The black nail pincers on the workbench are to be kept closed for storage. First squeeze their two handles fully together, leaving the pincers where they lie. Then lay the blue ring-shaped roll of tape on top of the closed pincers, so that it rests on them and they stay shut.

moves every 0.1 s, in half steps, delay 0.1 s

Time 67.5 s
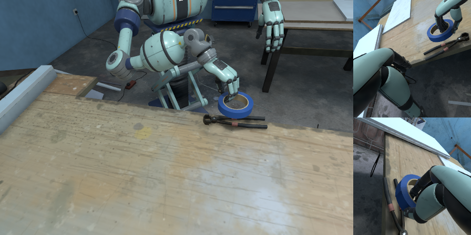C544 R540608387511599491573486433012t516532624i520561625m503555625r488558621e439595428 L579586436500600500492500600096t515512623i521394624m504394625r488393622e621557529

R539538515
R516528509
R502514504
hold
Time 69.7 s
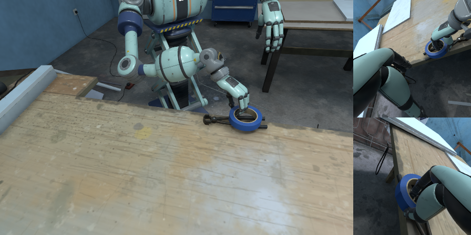C544 R549625388510599490572486432012t515531625i520561625m504555625r488558621e447602431 L578586436500600500492500600096t515512623i521394624m504394625r488393622e621558529

R498500503
hold
Rt499524491i500489496m501492496r500497499
R498502503t499510497i500495498m500496498r500499500
Rt500499500i500501500m499500500r501500500
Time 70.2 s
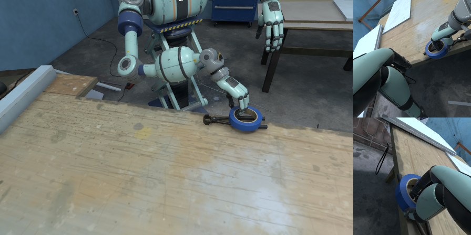C544 R549626388510599490572486432012t515531625i520561625m504555625r488558621e447602431 L578586436500600500492500600096t515512623i521394624m504394625r488393622e621557529

Rm500501500r500501500
Ri500501500
R497500501t500500499i500501500m501501500r500501500
Rt500498500i500502500m500502500r500502500
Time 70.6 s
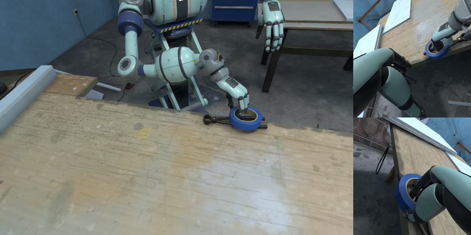C544 R549626388510599490572486432016t515529625i520562625m503556626r488560621e447602431 L578586436500600500492500600096t515512623i521394624m504394625r488393622e621557529

R499490502t500495500i500507500m500508500r500507500
R498478503t500492500i500510500m500514499r500510500
R497458505t500492500i501511500m500515500r500511500
R494442506t500491500i501511500m500513500r500511500
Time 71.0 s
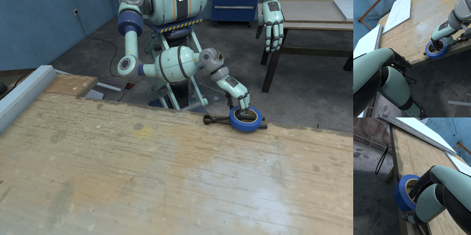C544 R549624388510599490572486432027t515524625i520569625m504564625r488566621e447602431 L578586436500600500492500600096t515512623i521394624m504394625r488393622e621558529

R489424512t500491500i501511500m500511500r500511500
R482414520t500490500i500511500m500510500r500511500
R469414531m500508500r500508500
R457422543i500503500
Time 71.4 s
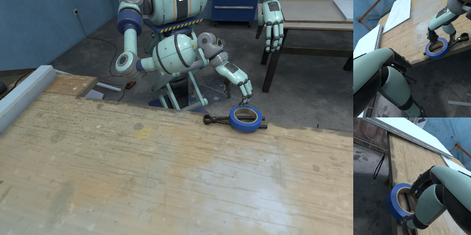C544 R547610390511599490572486432053t515513625i521583625m504580625r488580621e447596428 L578586436500600500492500600096t515512623i521394624m504394625r488393622e621557529

R449438549i500499500
R447458553e468486496
R455476543
R468486532
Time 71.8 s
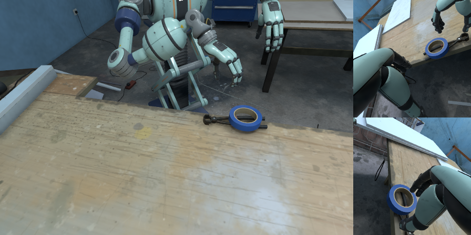C544 R537597399511599490572485432060t515509625i521585625m504584625r488584621e440592427 L578586436500600500492500600096t515512623i521394624m504394625r488393622e621557529

R483496518
hold
hold
hold
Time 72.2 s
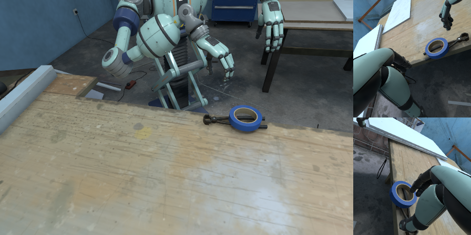C544 R532596403510599490572486432060t515509625i521584625m504584625r488584621e436591427 L578586436500600500492500600096t515512623i521394624m504394625r488393622e621557529

hold
hold
hold
hold
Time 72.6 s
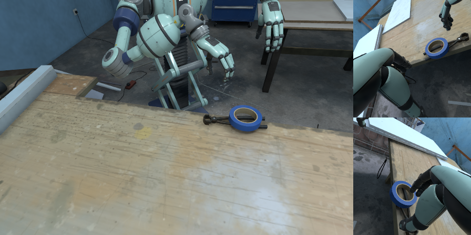C544 R532596403510599490572486432060t515509625i521584625m504584625r488584621e436591427 L578586436500600500492500600096t515512623i521394624m504394625r488393622e621557529

hold
hold
hold
hold
